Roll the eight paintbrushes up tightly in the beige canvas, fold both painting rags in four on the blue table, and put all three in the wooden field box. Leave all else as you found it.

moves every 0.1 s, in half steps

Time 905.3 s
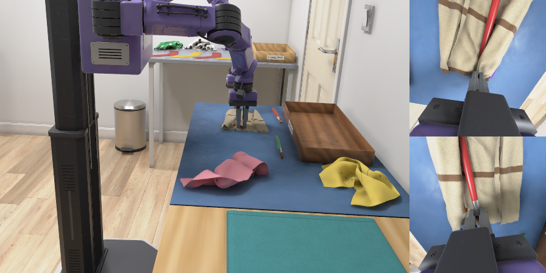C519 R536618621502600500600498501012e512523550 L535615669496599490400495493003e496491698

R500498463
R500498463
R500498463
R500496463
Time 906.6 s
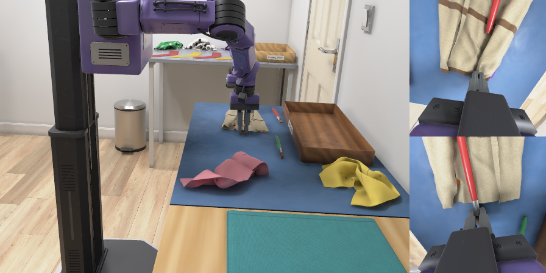C519 R536617606502600500600498501012e514518538 L535615669496599490400495493003e496491698

R500498494
R502494487
R503488473503500500500
R507482462506500500500
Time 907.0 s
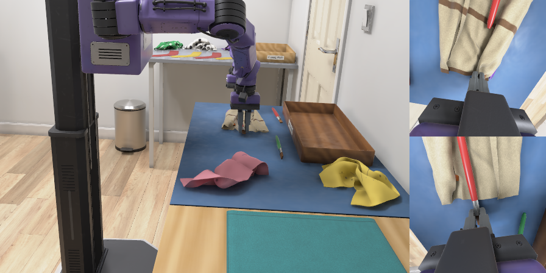C519 R536616604502600501600498501012e514518536 L535615669496599490400495493003e496491698

R512478450507498502500
R514478443507498502500
R514482437505498503500e488490428
R517486435505498503500e486500430
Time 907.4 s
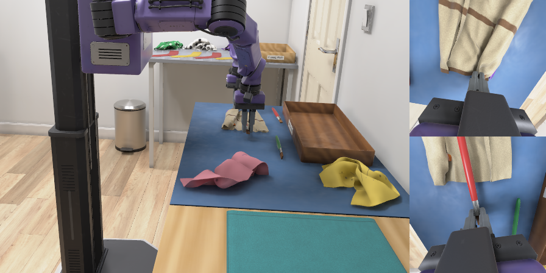C519 R539612594501600505600499502012e513515525 L535615669496599490400495493003e496491698

R520492435504500502500
R524498434501502502500
R529500435500504500500
R531502436
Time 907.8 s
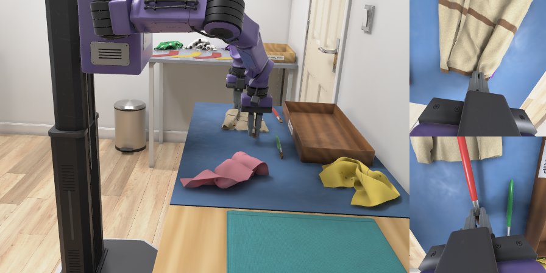C519 R543612583500600506600500501012e511515516 L535615669496599490400495493003e496491698

R533502437497504500500
R533502437497504500500e486508462
R533502437497506500500e487506466
R531504436e485508465
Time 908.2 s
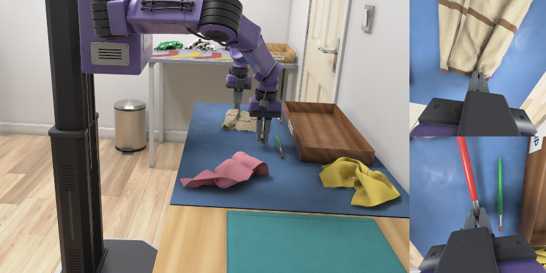C519 R549612572501600505600500498012e508516509 L535615669496599490400495493003e496491698

R529504435500506500500
R524510436498506501500
R516520449496504501500
R508532464493502501500
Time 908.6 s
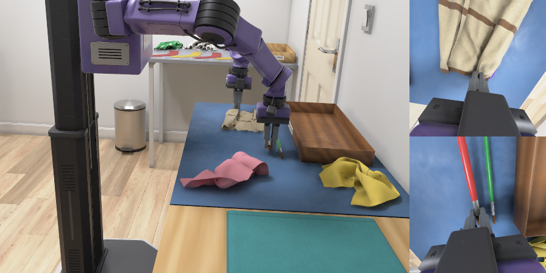C519 R553614563500600504600500496012e506516505 L535615669496599490400495493003e496491698

R502532477
R499526490496500498510
R499514496
hold
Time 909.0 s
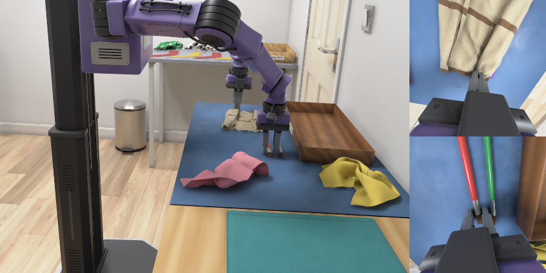C519 R553619560500600501600500496022e507518506 L535615669496599490400495493003e496491698

hold
hold
R500500500498500501495
hold
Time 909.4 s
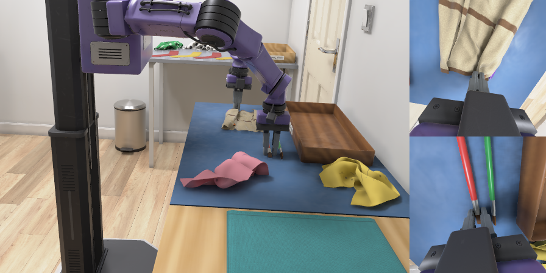C519 R553619560500600501600500496017e507518506 L535615669496599490400495493003e496491698

R500500500500500500495
hold
hold
R500498500500500500511
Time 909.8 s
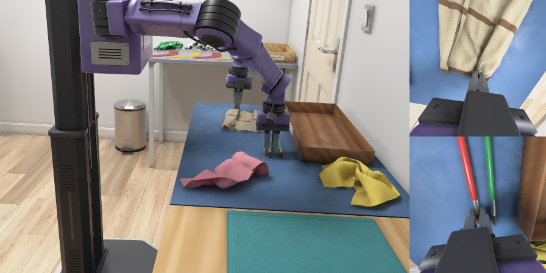C519 R553619560500600501600500496013e507518506 L535615669496599490400495493003e496491698

hold
hold
hold
hold
R500494500
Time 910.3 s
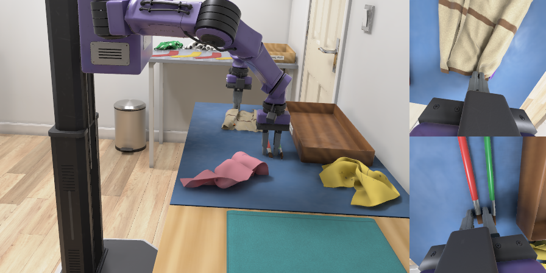C519 R553619560500600501600500496024e507518506 L535615669496599490400495493003e496491698

R498488501
R494476508e496492493
R489466518
R481460533
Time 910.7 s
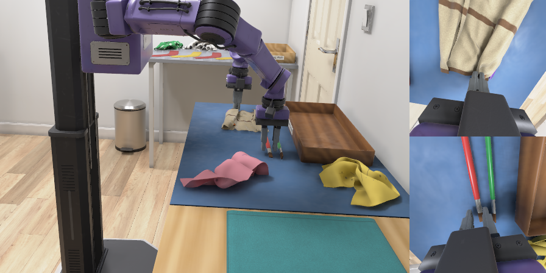C519 R552615561500600501600500496024e507517505 L535615669496599490400495493003e496491698

R474462546
R468468557
R464476563
R464482566
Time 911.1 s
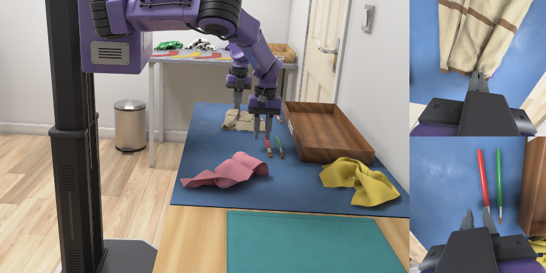C519 R546609571501600501600500496024e508512508 L535615669496599490400495493003e496491697

R464488566e513490536
R466490567e514496541
R466494567e514496543
R464496568e514496546
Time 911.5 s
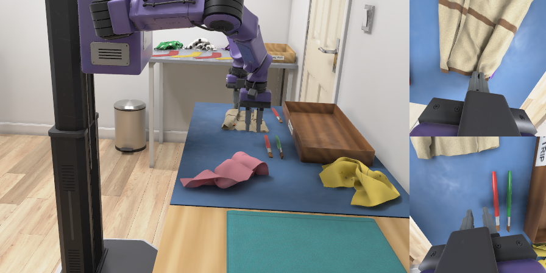C519 R541608583500600501600500496024e510510515 L535615669496599490400495493003e496491698

R464498568e514498549
R464500568500500500500e512498550
R467502569e512502553
R468504570e510504555
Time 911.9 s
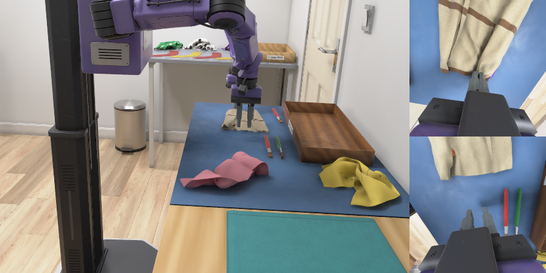C519 R535608594500600501600500495024e512510524 L535615669496599490400495493003e496491698

R468506570e509506556
R468508570500500500500e507506560
R471510567e506510561
R477512562e505516557
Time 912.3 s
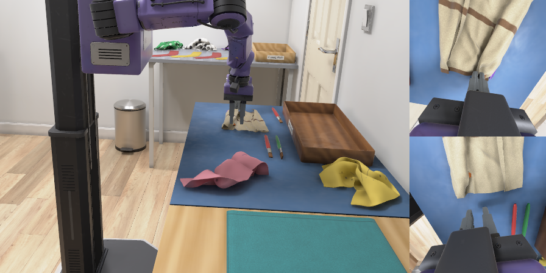C519 R529609606500600500600500495024e513511534 L535615669496599490400495493003e496491698

R482514553500500500500
R489512539
R494510527
hold
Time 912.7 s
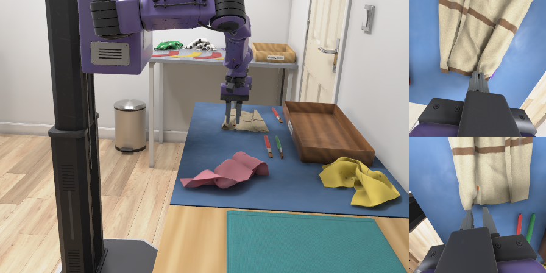C519 R527611612500600500600500495024e513513541 L535615669496599490400495493003e496491698

R500502506
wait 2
R493500504
R487502509500502500503
R479508513500504500500
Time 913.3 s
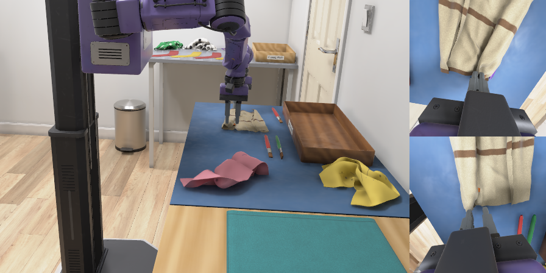C519 R526611613500600500600500495026e513514542 L535615669496599490400495493003e496491698

R476514515500506500500
R478522514500506500500
R482526513
R489528509500504500500
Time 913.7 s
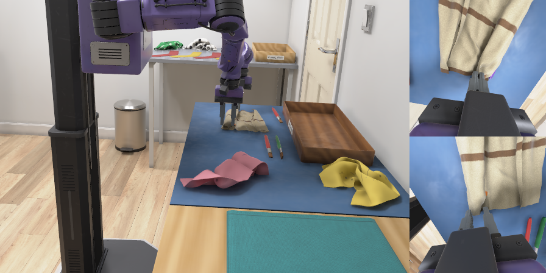C519 R523615616500600500600500492027e513515545 L535615669496599490400495493003e496491698

R495524504500504500500
R498516501e501518504
Le498506507
hold
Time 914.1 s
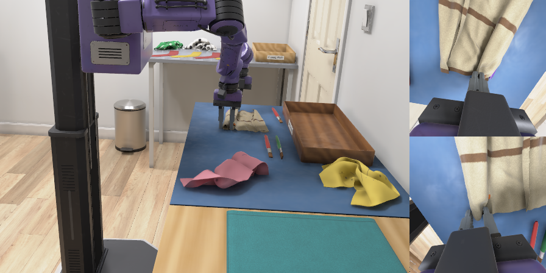C519 R522618616500600500600500490027e513517546 L535615669496599490400495493003e496491698

hold
hold
hold
hold
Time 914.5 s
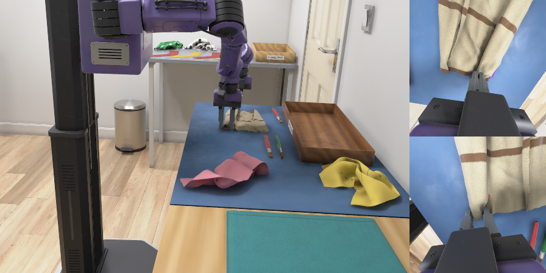C519 R522618616500600500600500490027e513517546 L535615669496599490400495493003e495492698

hold
hold
R500500500500500500496
hold
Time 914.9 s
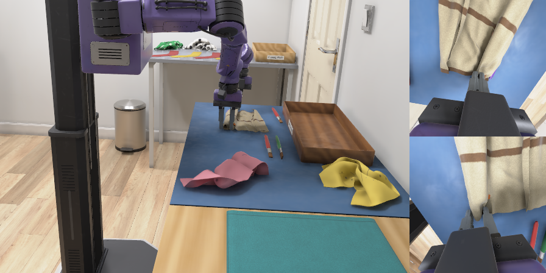C519 R522618616500600500600500490023e513517546 L535615669496599490400495493003e495492698

R500500500500500500497
hold
hold
hold
R500500500500500500496
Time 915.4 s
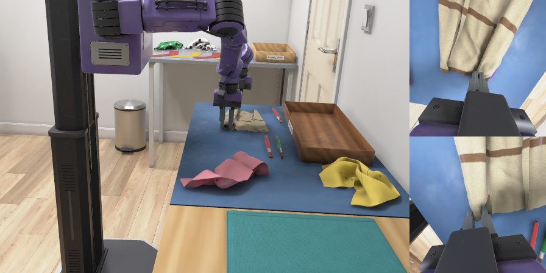C519 R522618616500600500600500490020e513517546 L535615669496599490400495493003e495492698

hold
R501500502500500500497
hold
R500500500500500500496
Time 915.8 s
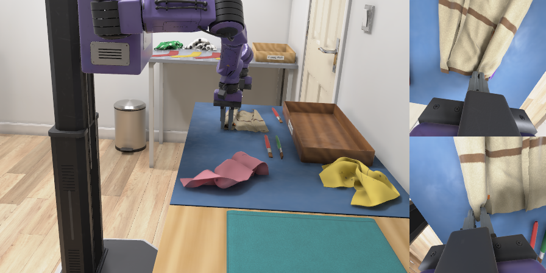C519 R522618616500600500600500490016e513518546 L535615669496599490400495493003e495492698

R502500499
hold
hold
R500500500500500500506
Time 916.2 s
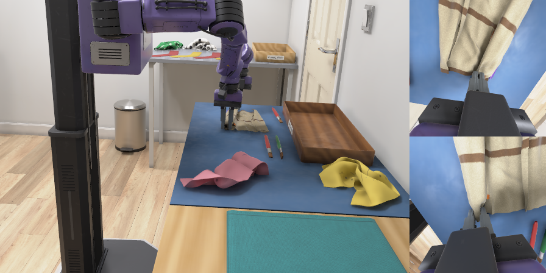C519 R523618616500600500600500490015e513518546 L535615669496599490400495493003e495492698

R500500500
R500500500500500500497
hold
R500500500500500500497
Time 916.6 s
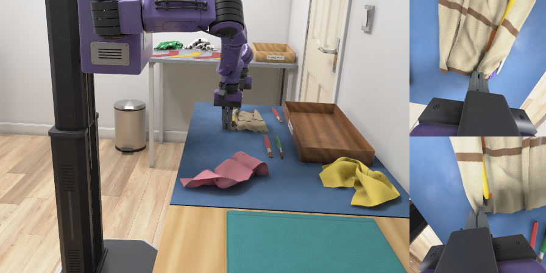C519 R522618616500600500600500490007e513518546 L535615669496599490400495493003e495492699

hold
hold
R500500500
hold
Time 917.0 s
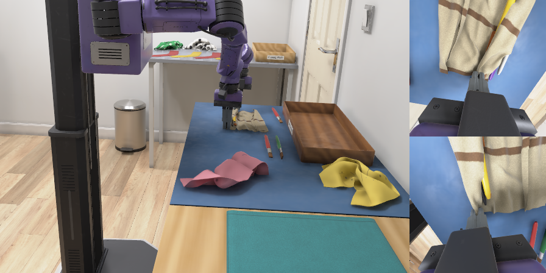C519 R523618616500600500600500491004e513518546 L535615669496599490400495493003e495492698

R500500500500502500506
hold
hold
R500500500500500500500
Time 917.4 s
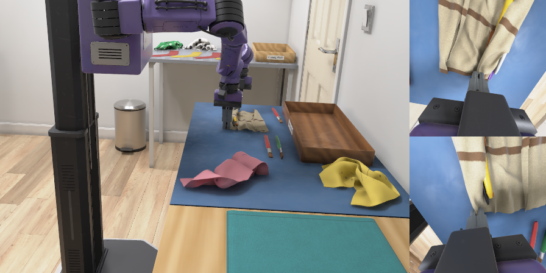C519 R522618616500600500600500490005e513518546 L535615669496599490400495493003e495492698

R501496502
R500492503
R501486507
R498482510
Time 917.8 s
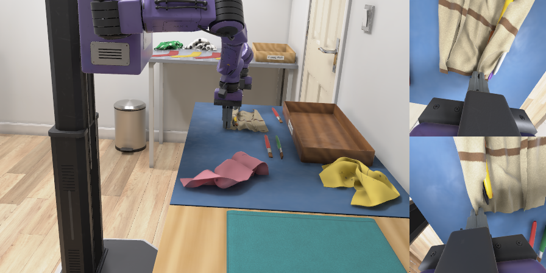C519 R523617617500600500600500490005e513517546 L535615669496599490400495493003e495492698

R495478512
R492476515
R489476515
R485478513
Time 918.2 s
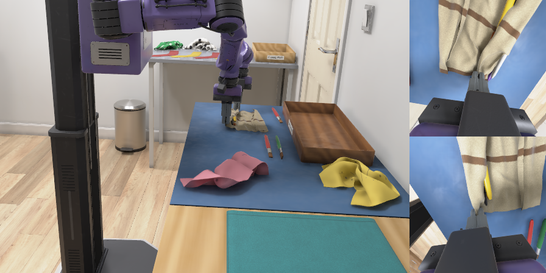C519 R522613619500600500600500490005e513514548 L535615669496599490400495493003e495492698

R479482513
R475486514
R475494514
R474500512
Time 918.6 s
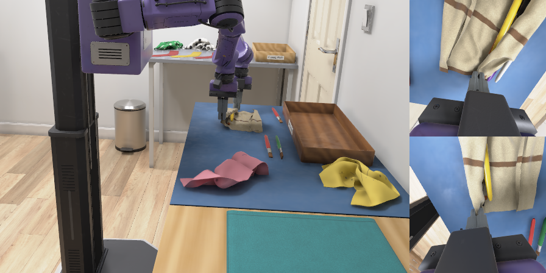C519 R518611621500600500600500490005e512512549 L535615669496599490400495493003e495492698

R474506510
R474508507
R480508504
R486508505e500506503
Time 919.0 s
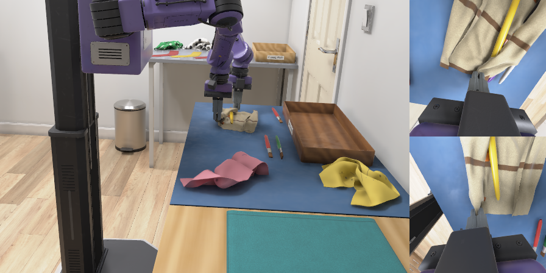C519 R514612623500600500600500490005e512512551 L535615669496599490400495493003e495492699

Re502512499
hold
hold
hold
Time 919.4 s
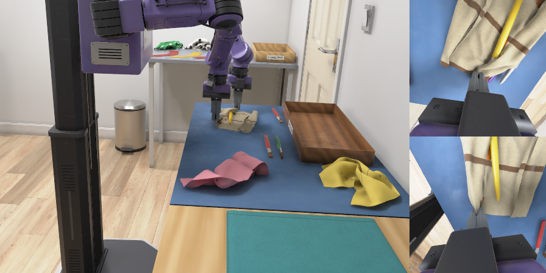C519 R513612623500600500600500490005e512513551 L535615669496599490400495493003e495492699

hold
hold
hold
hold
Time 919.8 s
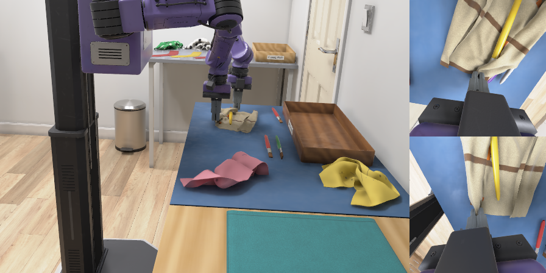C519 R513612623500600500600500490005e512513551 L535615669496599490400495493003e495492699

hold
R499506498
R497512497
R496518495
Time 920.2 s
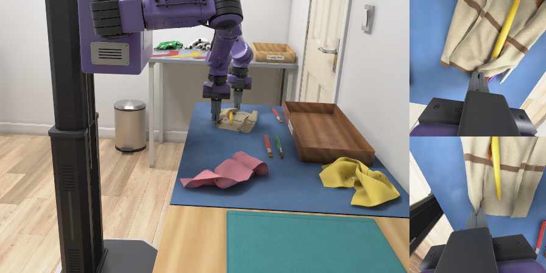C519 R513613623500600500600500490005e512514551 L535615669496599490400495493003e495492698

R496520495
R498520494
R499520496500500500510
R497514497500500500506
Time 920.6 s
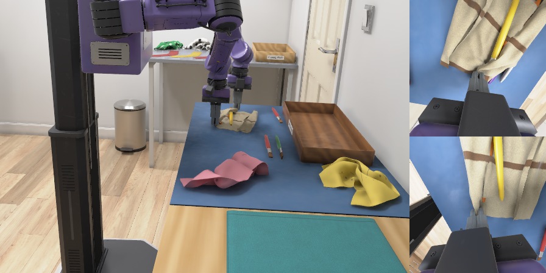C519 R512616622500600500599500490008e512515552 L535615669496599490400495493003e495492699

R494508500500500500513
R493502501
R493500501
R494494500
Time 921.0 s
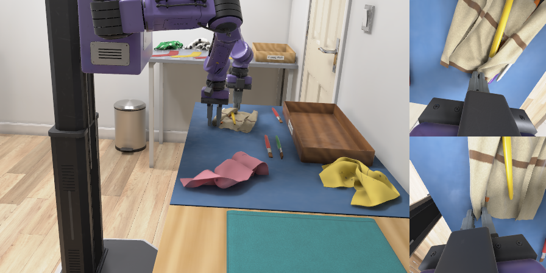C519 R511617622500600500599500490021e512515552 L535615669496599490400495493003e495492698

R499486496
R506474492
R514464488500502500500
R525462489
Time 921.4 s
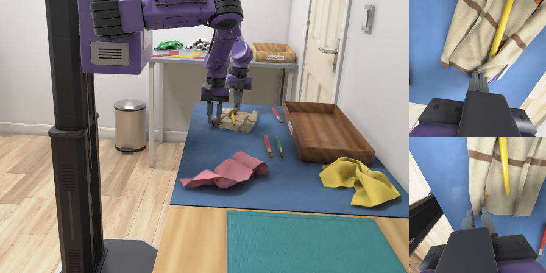C519 R512615621500600500599500490021e512513550 L535615669496599490400495493003e495492698

R535466491500504500500e501486480
R540474494e503500482
R547478496e502502487
R548484498500502500500e502504493
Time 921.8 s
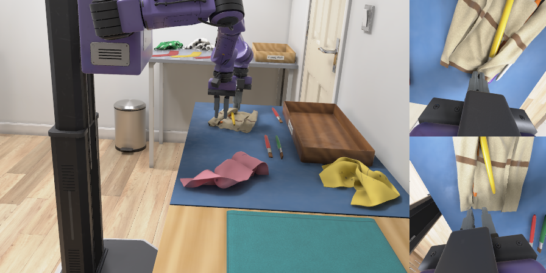C519 R518609620500600500599500488021e513511547 L535615669496599490400495493003e495492699

R550492499500502500500e502508499
R549498502500504500500e501512504
R548502506500504500500e501518507
R539506508
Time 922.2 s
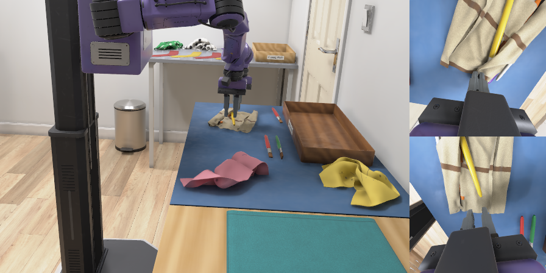C519 R527608620500600500599500486021e513513547 L535615669496599490400495493003e495492698

R526508509500502500500
R514506507
hold
hold
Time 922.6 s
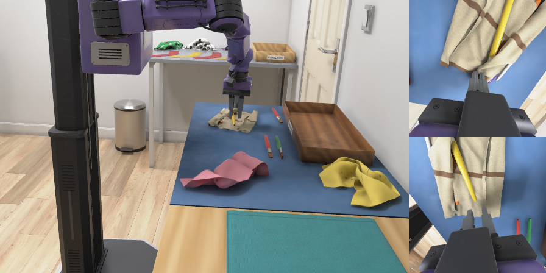C519 R530609621500600500599500485021e513515549 L535615669496599490400495493003e495492698

hold
hold
hold
hold
R500502506
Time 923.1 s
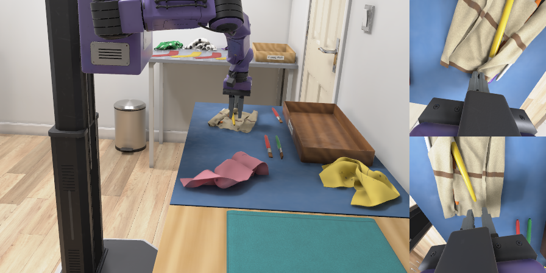C519 R530609621500600500599500485021e513515549 L535615669496599490400495493003e495492698

R501504513500498500500
R501510523500494500500
R501514528500492500500
R501520531500490500500
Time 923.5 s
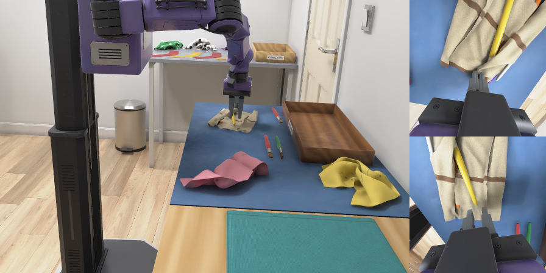C519 R530610624500600500599500488021e512517552 L535615669496599490400495493003e495492698

R499524530500490500500
R500530524502488499500
R499532517502490499500
R501530510502492499500
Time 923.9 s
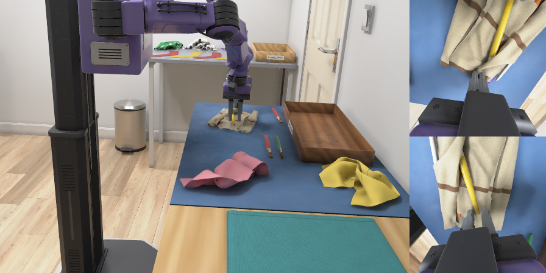C519 R530615629500600500600500494021e511521557 L535615669496599490400495493003e495492698

R500524506500494500500
R500516503
hold
R500502500500498500497
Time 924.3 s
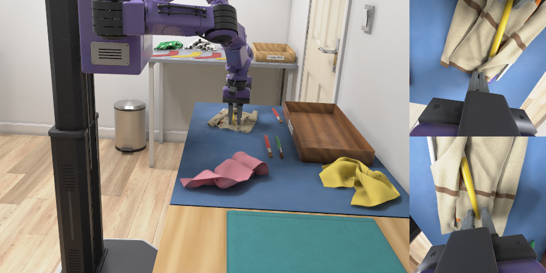C519 R530618630500600500600500497021e510523558 L535615669496599490400495493003e495492698

R499500498500500500504
R499500498500500500504
R500500500500500500504
R500500500500500500508
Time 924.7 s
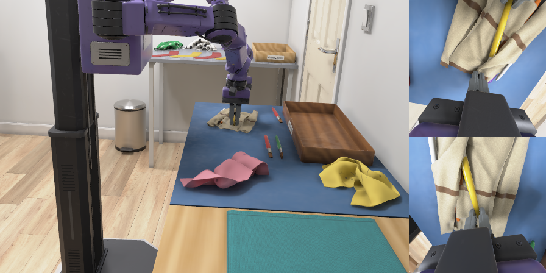C519 R530618630500600500600500497011e510523558 L535615669496599490400495493003e495492698

R502500499500500500490
R500500500500500500495
R502500499500500500497
Re500506494
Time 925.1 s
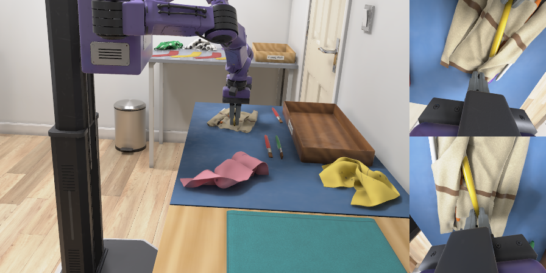C519 R530618630500600500600500498010e510523558 L535615669496599490400495493003e495492698

hold
R500500500499502498497
R500500500499502498504
hold
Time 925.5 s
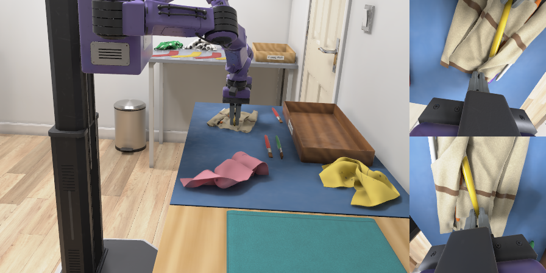C519 R530618630500600500600500498010e511524558 L535615669496599490400495493003e495492698

R500498500500502500500
hold
hold
hold
hold
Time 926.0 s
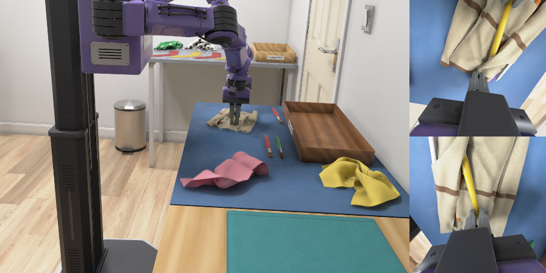C519 R530618630500600500600500498010e511524558 L535615669496599490400495493003e495492699

hold
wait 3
R502500496
R501500492
R501500483
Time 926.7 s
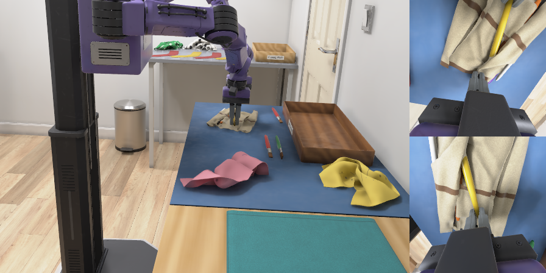C519 R530618629500600500600500498010e511524557 L535615669496599489400495493003e495492699

R500498476
R499498469
R498498467500502500504
R497498466500500500500
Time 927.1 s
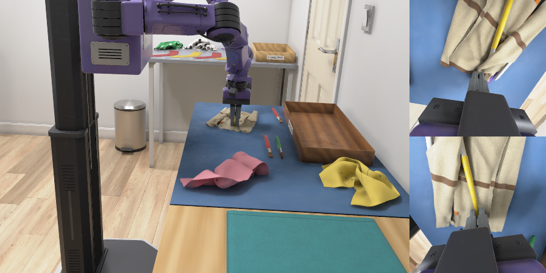C519 R530618625500600500600500497008e512522554 L535615669496599489400495493003e495492699

R500498466
R500498466
R500498466e505496469
R498498467
